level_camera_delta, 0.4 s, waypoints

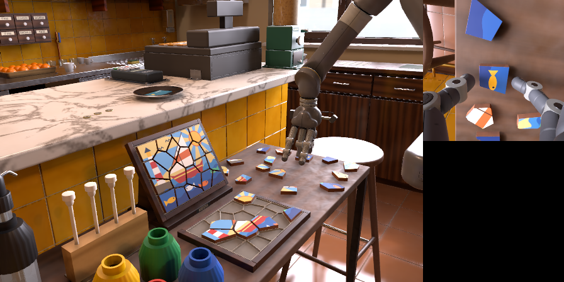R 333 487 1254, 0 100 0, -55 0 -84, 57, tips 0 -41 176, 30 122 159, 0 39 178, -30 125 157. Base. Camera 517, -1 33 94, 100 3 0

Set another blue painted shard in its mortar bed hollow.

R500508500500500500495t500501500i500502498m500499500r500501500 B500500500
